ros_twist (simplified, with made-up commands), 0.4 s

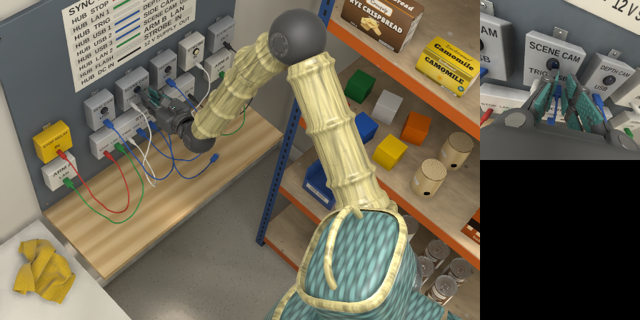R 862 -329 314, 95 -16 -26, -16 -99 3, 16. Base. Camera 41 466 1696, 30 -48 -82, -76 -65 11

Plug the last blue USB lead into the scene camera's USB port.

twist: {linear: {x: -0.003, y: 0.001, z: -0.001}, angular: {x: 0.00, y: -0.12, z: 0.00}}
gripper: {position: 0.000}
cmd_vel: {linear: {x: 0.000, y: 0.000}, angular: {z: 0.000}}
